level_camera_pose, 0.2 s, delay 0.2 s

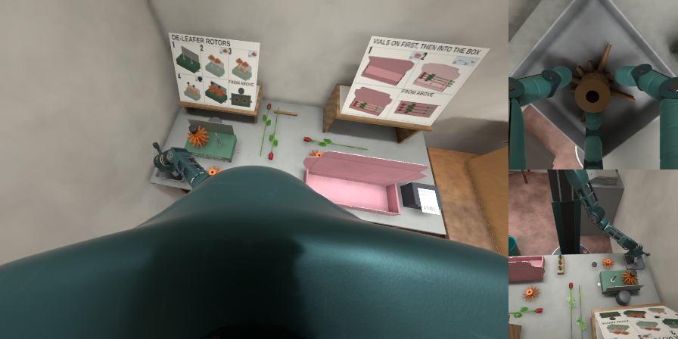R -430 819 348, -24 95 20, 97 22 11, 51, tips 0 -34 152, 29 17 152, -29 17 152. Base. Camera 863, 0 93 38, 100 0 0
R392705337476595520597522511051t500500500i500500500m500500500 B500500500

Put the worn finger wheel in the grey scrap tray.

R393701337476595520597522511053i501500500m499501500
